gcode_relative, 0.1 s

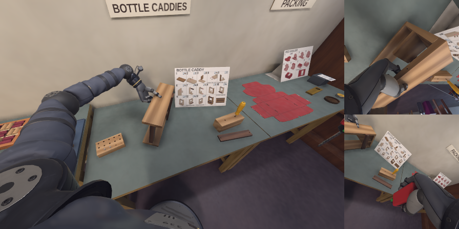R 470 -359 443, 0 0 -100, 88 48 0, 32, tips -6 22 121, 22 66 124, 5 72 125, -12 76 122, -27 68 109. L 597 279 224, 2 -97 -23, 2 -23 97, 12, tips 16 -30 124, 22 -57 125, 10 -57 125, -10 -41 57, -21 -41 51. Base. Head 20 47. Camera 125 27 654, 64 23 -73, 34 -94 0

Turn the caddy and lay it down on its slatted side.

T1 G91 G1 X0.0 Y0.0 Z0.0 A0.0 B0.0 C0.0 S17.0
T2 G91 G1 X1.2 Y-14.4 Z0.4 A3.6 B0.5 C0.2 S0.6
